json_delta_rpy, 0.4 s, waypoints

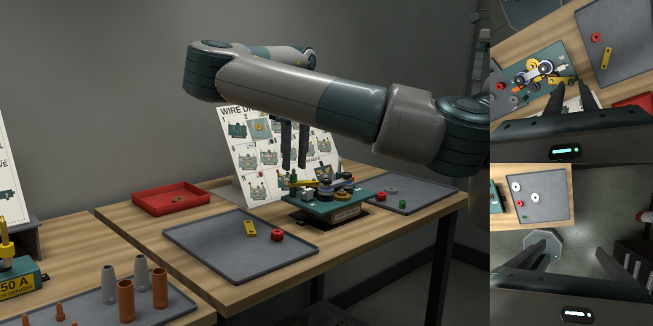R 434 -351 320, 0 0 -100, 0 -100 0, 128. L 541 235 149, -1 0 -100, 7 100 0, 34. Base. Camera -433 881 499, 85 -44 -29, -46 -89 1

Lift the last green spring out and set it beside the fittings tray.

{"right": {"position": {"x": -0.3, "y": 0.5, "z": 0.2}}, "left": {"position": {"x": 2.3, "y": -1.6, "z": -33.8}, "rotation": {"roll": -0.1, "pitch": -0.5, "yaw": -3.2}}}
